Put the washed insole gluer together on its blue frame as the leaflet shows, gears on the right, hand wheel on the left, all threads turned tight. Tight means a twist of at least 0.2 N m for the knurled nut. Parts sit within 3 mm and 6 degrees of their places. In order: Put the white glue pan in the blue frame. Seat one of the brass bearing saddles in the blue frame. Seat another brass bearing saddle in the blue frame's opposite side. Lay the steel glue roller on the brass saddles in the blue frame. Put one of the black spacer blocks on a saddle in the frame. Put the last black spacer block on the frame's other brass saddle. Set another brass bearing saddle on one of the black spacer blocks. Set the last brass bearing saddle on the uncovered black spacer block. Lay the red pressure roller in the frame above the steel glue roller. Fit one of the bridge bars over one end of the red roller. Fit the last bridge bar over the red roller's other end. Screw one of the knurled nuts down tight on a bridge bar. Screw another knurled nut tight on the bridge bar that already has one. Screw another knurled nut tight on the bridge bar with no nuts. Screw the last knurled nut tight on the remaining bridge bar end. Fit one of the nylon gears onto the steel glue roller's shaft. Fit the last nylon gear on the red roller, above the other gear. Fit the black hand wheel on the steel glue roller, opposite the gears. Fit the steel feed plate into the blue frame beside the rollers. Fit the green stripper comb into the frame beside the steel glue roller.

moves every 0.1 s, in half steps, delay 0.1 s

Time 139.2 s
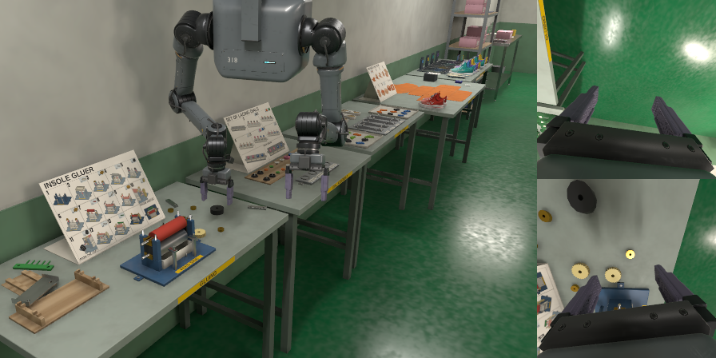C522 R458693672499600499596500471094e410612741 L532645576499594465595491471094e560624676

R559526589502490500500
R559526587502490500500e500500500
R559528587502490498500e516502507
R559528589500490498500e520504507
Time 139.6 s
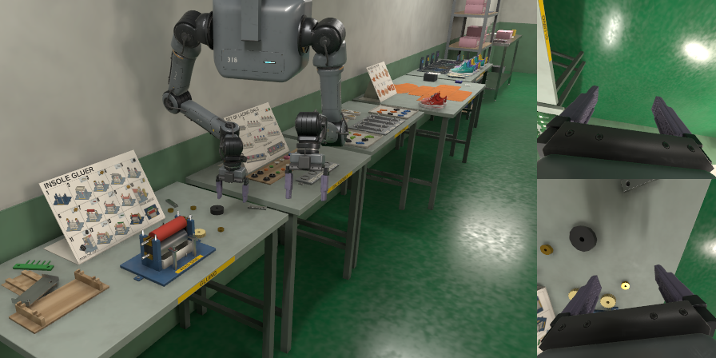C522 R470699689499600500597500477094e407612740 L532645576499594465595490471094e560624676

R557528587500490500500e528504507
R559528585500490500500
R559530585500490500500
R556532583502490500500
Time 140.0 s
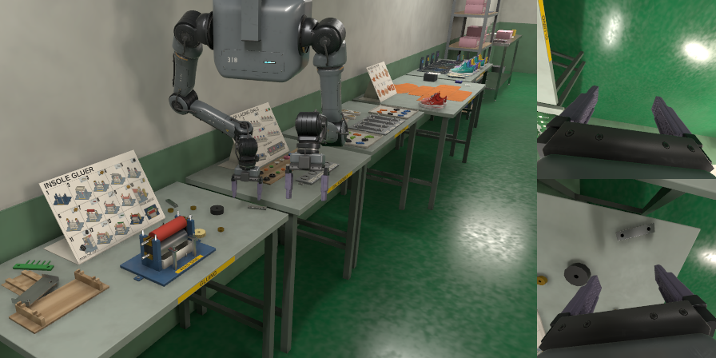C522 R485706711499600499599500486094e416613743 L532645576499594465595490471094e560624676

R542528563502492500500
R525524538
R512516518500498498500
R505508505
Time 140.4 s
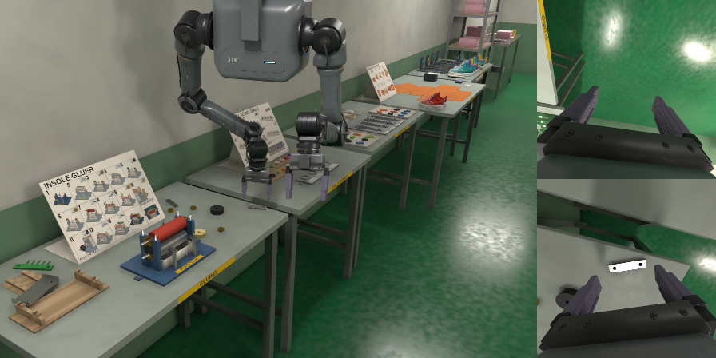C522 R491712721500600500599500490094e423613745 L533645576499594465595490471094e560624676

hold
R500500500
hold
hold
R500516500
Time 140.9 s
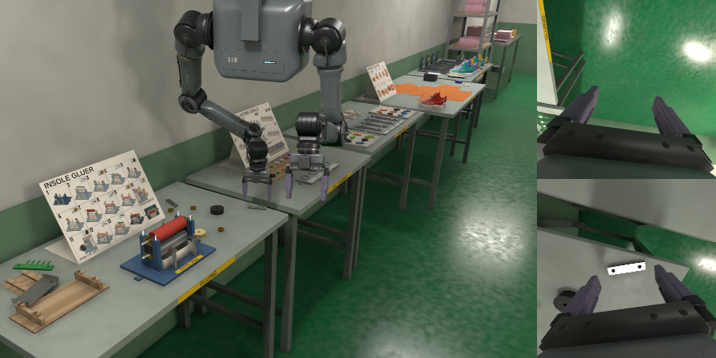C522 R491712721500600500599500490094e423613745 L532645576499594465595490471094e560624676

R500534498500502502500
R500538498
R502536500502502500500
R500532500
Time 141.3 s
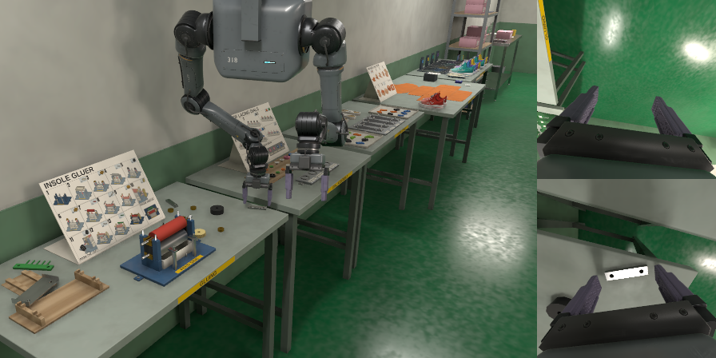C522 R491720721499600500599501488094e426613744 L532645576499594465595490471094e560624676

R500522500
R500512500
hold
hold
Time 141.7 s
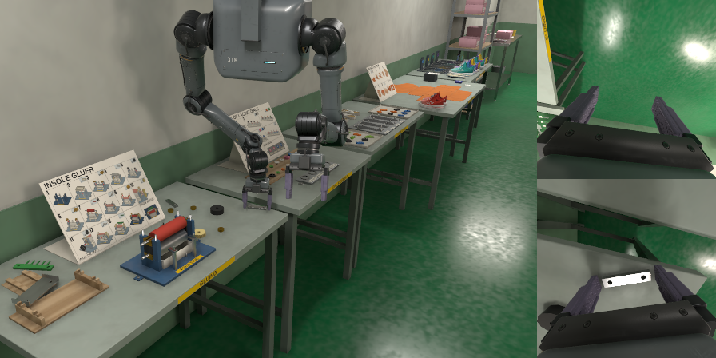C522 R491723721500600501599500488094e428614744 L532645576499594465595490471094e560624676

R500500500500500500472
hold
hold
hold
hold
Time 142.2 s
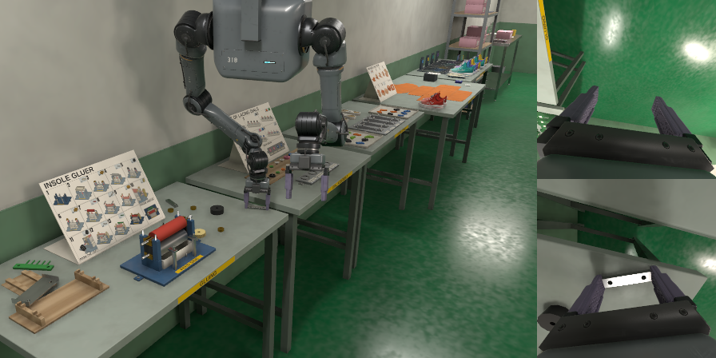C522 R491723721500600501599501488080e428614744 L532645576499594465595490471094e560624676

hold
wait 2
R500482498e487500498
R500464498
R500444500498500500500
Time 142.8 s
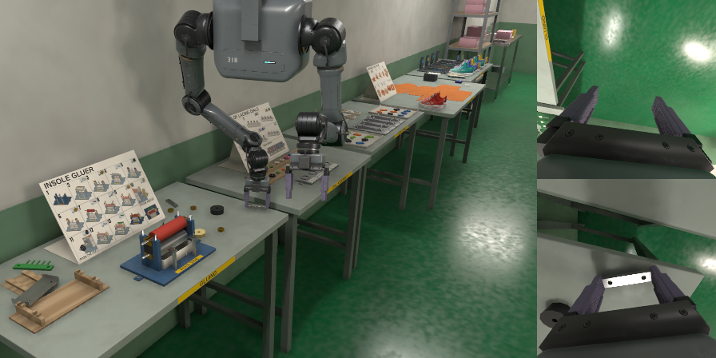C522 R491719720500600501599500488080e425614744 L532645576499594465595490471094e560624676

R502428500
R500420500
R500424500
R500442500500500500500e491502494
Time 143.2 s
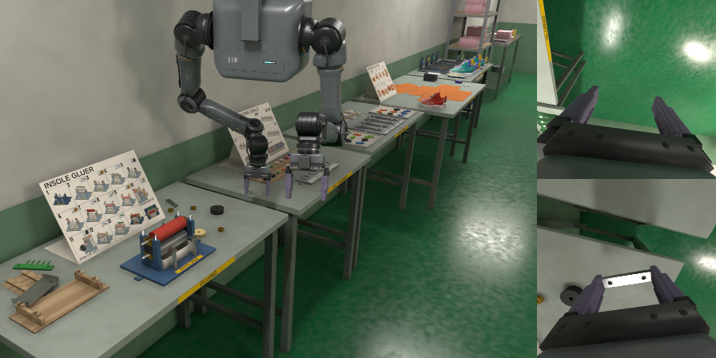C522 R491705720500600500599500488080e421612745 L532645576499594465595491471094e560624676

R500462500e497504493
R500482498e501504496
hold
hold
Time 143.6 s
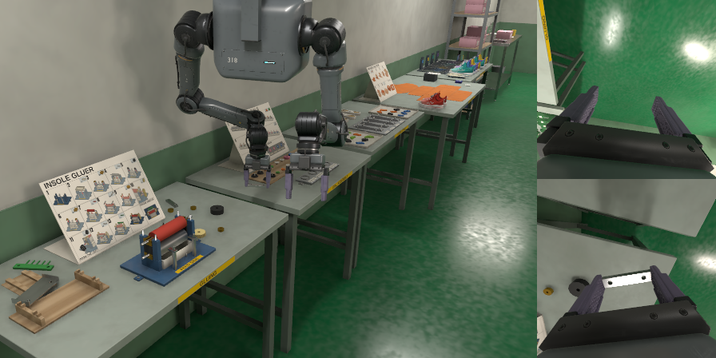C522 R491697720500600500599500488080e420613744 L532645576499594465595490471094e560624676

R500500500
hold
B496506500
B490517500
B484529500
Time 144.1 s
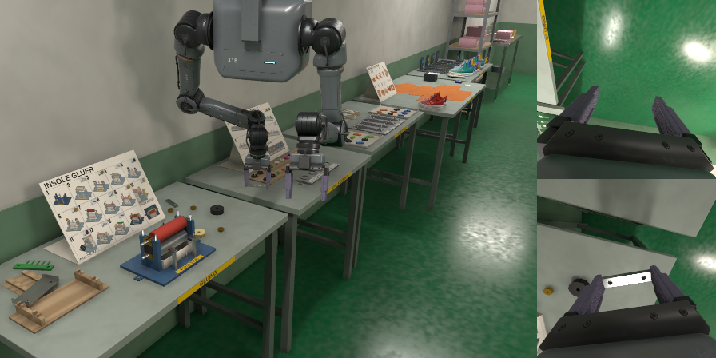C522 R492698721500600500599500488080e424613745 L534645576498594465595491471094e564624677

B478539500
B474547499
B471551499
B470552500
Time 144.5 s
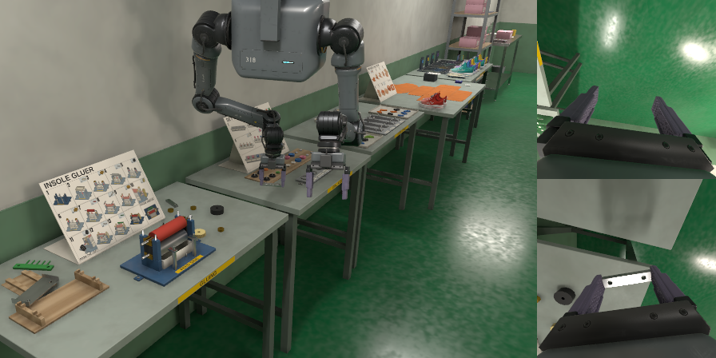C522 R514698726500600500599500488080e446613751 L554645581499594465595490471094e586624682

B472550500
B475546500
B478539500
B483529499
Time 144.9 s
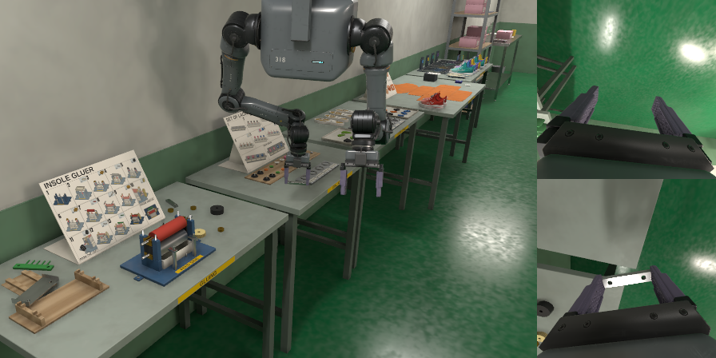C522 R538698732500600500599500488080e469613756 L579645587499594465595490471094e609624688

B490518499
hold
hold
hold
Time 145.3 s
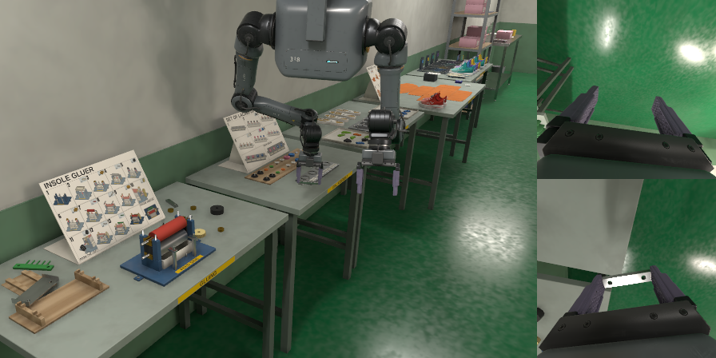C522 R546698734500600500599500488080e475613758 L587645589499594465595490471094e614624689

hold
hold
hold
R500496500
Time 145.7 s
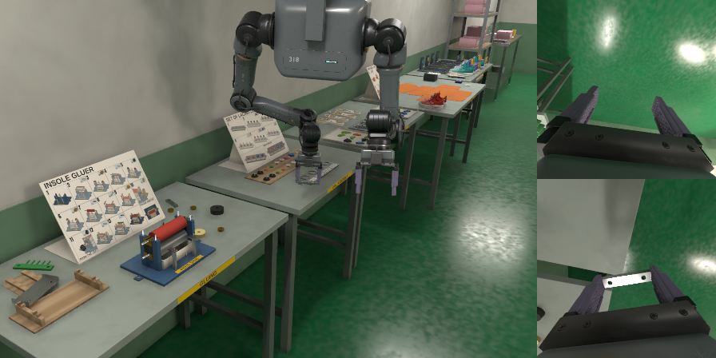C522 R545698733500600500599500488080e474613758 L586645589499594465595490471094e614624689

R497482496
R490468492
R474466478500502500500
R456472461500506500500e482490512
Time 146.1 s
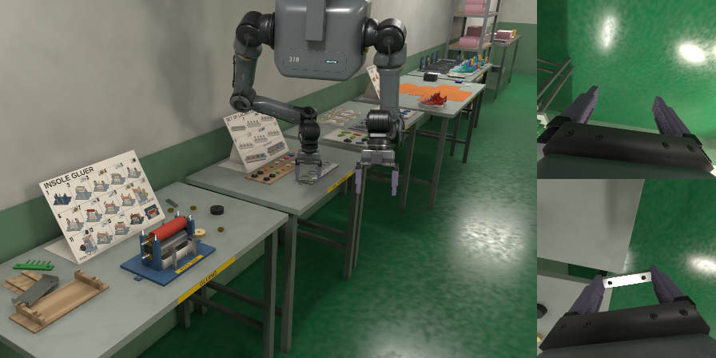C522 R544694733500600500599500488080e473613757 L586645589499594465595490471094e614624689

R439480444500508502500e478480526
R427484438500508502500e466484513
R422488433498508500500e450492493
R422492431498508500500e443492486
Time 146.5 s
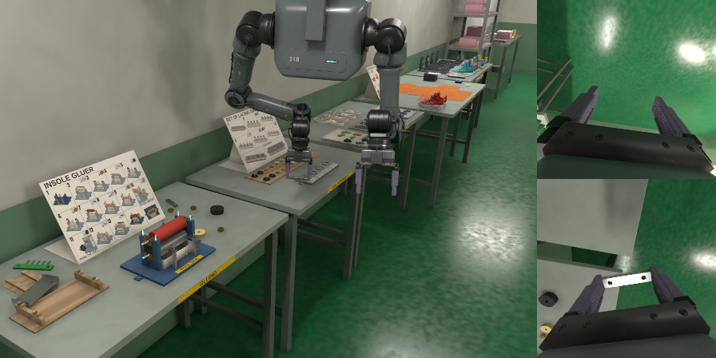C522 R529688720500600500598500482080e464610759 L586645589499594465595491471094e614624689

R422494431500508500500e446482494
R424494431500508500500e460472516
R426494432500508500500
R426496432500508500500
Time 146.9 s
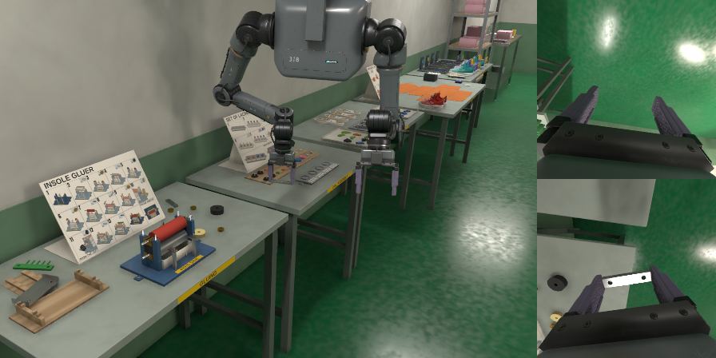C522 R512687704500600500597500476080e456605762 L586645589499594465595491471094e614624689

R424496431498508500500e573480562
R420496432498508500500e602494546
R418498430498508500500e615512515
R418498430498508500500
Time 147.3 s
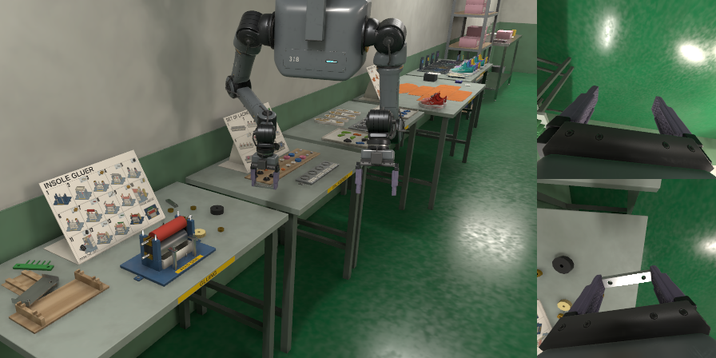C522 R497686691500600500596500471080e471603771 L586645589499594465595491471094e614624689

R418498432500508502500
R420498432500508502500
R420496430498508502500
R422498429500508500500
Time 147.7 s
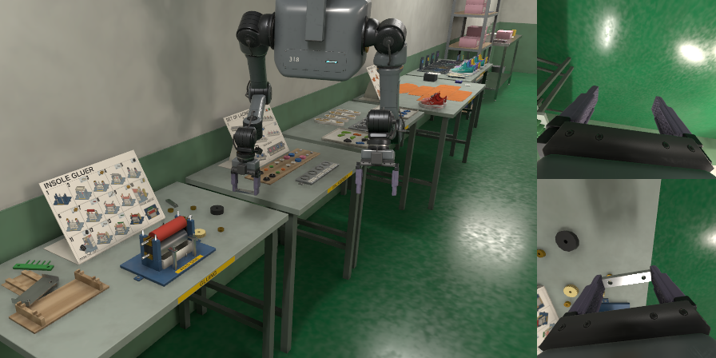C522 R477686674500600500593500464080e495612759 L586645589499594465595490471094e614624689

R420498430500508500500
R422496429500508502500
R422498431500508502500
R420498432500508502500
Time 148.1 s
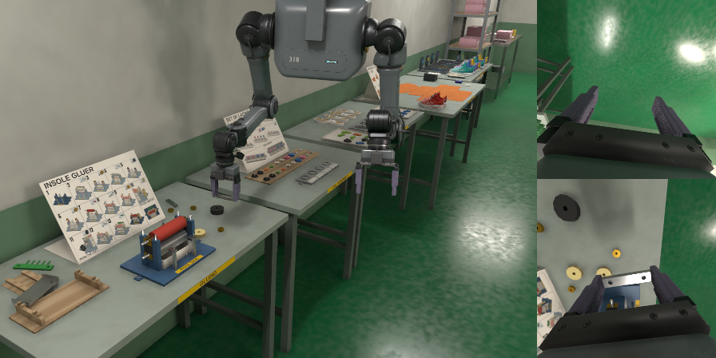C522 R460685659500600500591500459080e495621739 L586645589499594465595490471094e614624689

R424496431498510500500
R422496433498508500500
R422498433500508500500
R425498435500508502500
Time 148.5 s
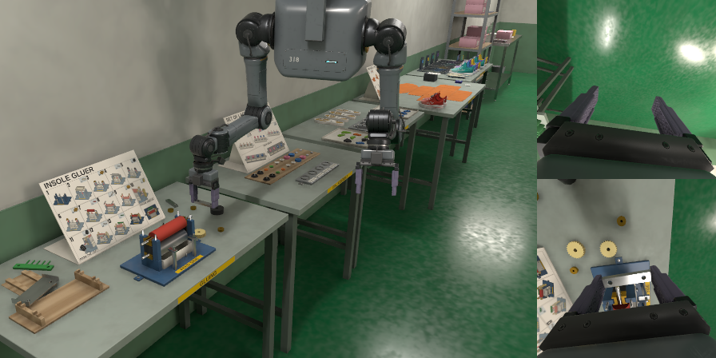C522 R443685644501600500588499453080e487625719 L586645589499594465595490471094e614624689

R444498450500506502500
R466498470500504500500
R483500485
R493500493
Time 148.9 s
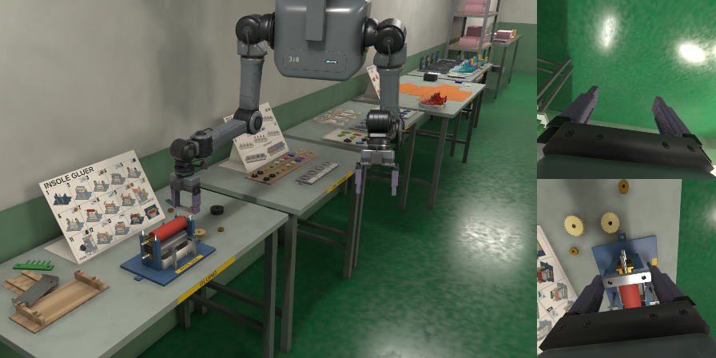C522 R432685634501600500586500449080e481624709 L586645589499594465595490471094e614624689

hold
hold
hold
R500504502
R500508502500500502500
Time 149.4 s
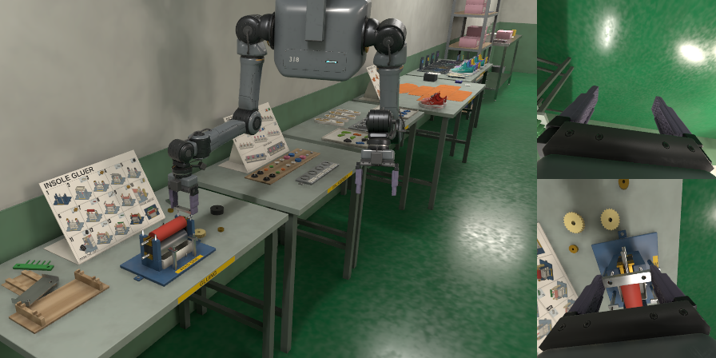C522 R431685634500600500586500449080e481624709 L586645589499594465595490471094e614624689

R502510502
R500510500
R500510500
R500510500
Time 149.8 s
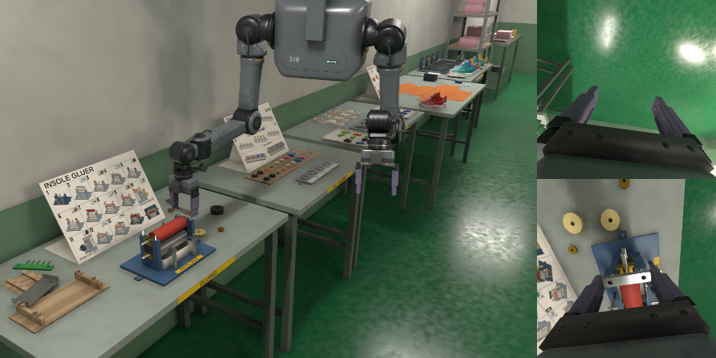C522 R431687634499600500586501449080e481624710 L586645589499594465595490471094e614624689

R500510500
R500510500
R500510500
R500510500
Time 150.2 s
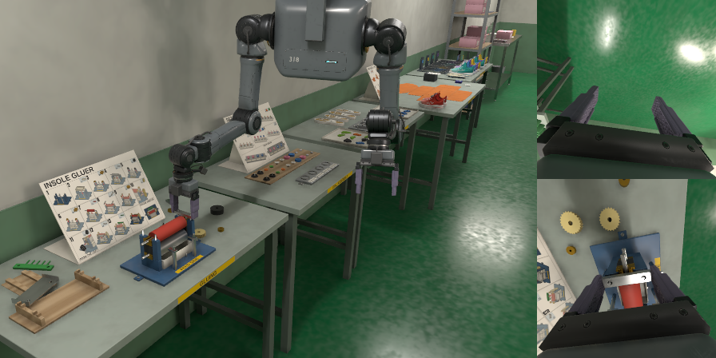C522 R431690634500600500586501449080e481624709 L586645589499594465595490471094e614624689

R500512500
R500510500
hold
hold
